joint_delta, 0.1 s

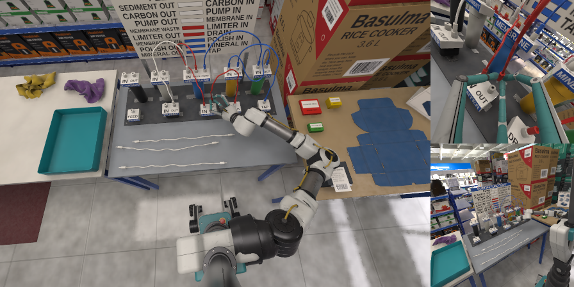R joints 64 54 -62 109 -149 36 -46, 747 -98 878, 85 40 -36, 43 -91 0, 6, tips 0 -15 198, 4 4 197, -6 4 197. Torso joints 242. Base. Camera 155 -17 1739, 35 -5 -93, -16 -99 0

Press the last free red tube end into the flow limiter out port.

R500500500500500501500509t499526490i498484496m508482494 B500500500
